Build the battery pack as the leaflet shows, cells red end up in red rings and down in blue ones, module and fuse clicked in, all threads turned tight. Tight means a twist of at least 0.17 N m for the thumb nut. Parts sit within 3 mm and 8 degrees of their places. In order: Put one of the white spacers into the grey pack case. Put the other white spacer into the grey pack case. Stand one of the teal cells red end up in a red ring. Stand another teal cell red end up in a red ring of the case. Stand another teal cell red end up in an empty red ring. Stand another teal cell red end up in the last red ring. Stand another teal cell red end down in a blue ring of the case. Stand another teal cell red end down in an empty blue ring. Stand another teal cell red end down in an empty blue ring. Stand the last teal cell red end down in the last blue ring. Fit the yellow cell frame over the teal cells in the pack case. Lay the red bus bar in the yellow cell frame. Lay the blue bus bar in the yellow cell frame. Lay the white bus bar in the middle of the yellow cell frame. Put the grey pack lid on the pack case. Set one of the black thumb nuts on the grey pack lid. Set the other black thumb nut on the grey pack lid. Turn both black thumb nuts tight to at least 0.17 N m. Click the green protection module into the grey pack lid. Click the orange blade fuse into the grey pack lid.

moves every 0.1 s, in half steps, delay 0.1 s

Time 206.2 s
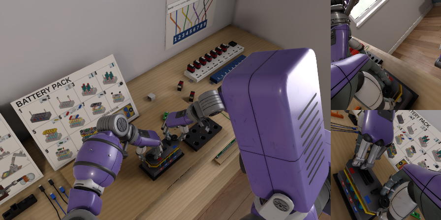C547 R514689392501600500401501517027t515526624i524568626m506568625r490540566e609645412 L491689370499600499412498452027t515474625i523432625m506432626r490460566e458647290

R498500504498408502500 L502500500502402498500
R498500502498408502500 L502500500502404500500
R500500500500406500500 L504500498502404500500e500512490
R500500500500402500500 L502498500502398500500e506534512
R498500502500400500500 L500500502502394500500
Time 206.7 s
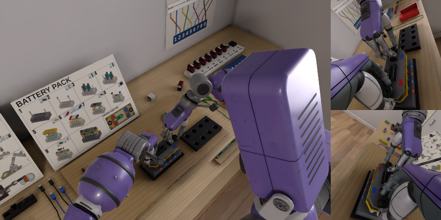C547 R514689392500600500428500430027t515526624i524568626m506568625r490540566e600647412 L492689370499600499491499400027t515474625i523432625m506432626r490460566e456646279

R498500502500396500500i500498500m500499500 L500500502500390500500t500497500i500501500m500502500
R498500500500398500500t500504500i500494500m500495500e402496488 L500500502500392500500t500494500i500504500m500506500
R498500500500406498500 L500500502500400500500t500494500i500504500
R498500500502426498500m500495500 L502502500500420502500t500494500i500505500m500506500e528498572
R500502500502448498500t500500501i499500499m500495500 L502502500498444502500t501499499i500505500m500501499e522478556
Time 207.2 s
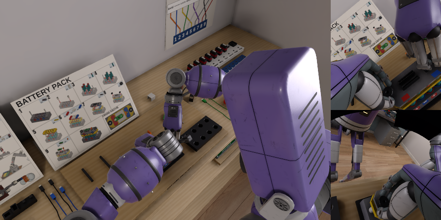C547 R513689392500600499507499400020t515529624i524564626m506564625r490540566e578647408 L492689370501600501574500433020t514471625i524435625m506436626r490460566e461649297

R502500502502484500500t500498500m500495500 L502502500496482502500t502494498i500501499m500504498
R500500502502516500500t500505499i499495499m500499499 L502502500498518500500t503486496i499504499m499507497r500500498
R502502502502550498500t501511497i499491499m500496498r500500497e546498512 L500502498498554500500t503482495i499506498m499509497r500500497
R502502502502576498500t501517495i499489497m500493496 L500500498498578500500r500500497
R502500502502594500500t502519494i498489497m500491496r500500497 L500500500500598500500t501483494i499508497m500509496r500500497
